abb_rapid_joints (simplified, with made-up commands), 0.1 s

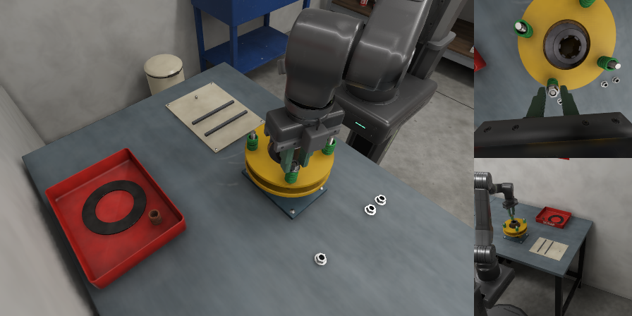R joints -20 34 83 0 64 130, 549 111 170, -1 0 -100, -94 34 1, 25. Torso joints 493. Base. Camera 843 299 581, -41 -49 -77, -76 65 -1
MoveAbsJ [-20.2,33.6,82.7,-0.1,64.1,130.2], v10, fine, tool0;
g_MoveTo 25.0;
Set_torso [492.6];
Set_base [0.0,0.0,0.0];

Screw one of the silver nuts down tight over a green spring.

MoveAbsJ [-20.1,33.6,82.9,0.2,63.7,100.9], v20, fine, tool0;
Set_base [0.0,-0.1,0.0];
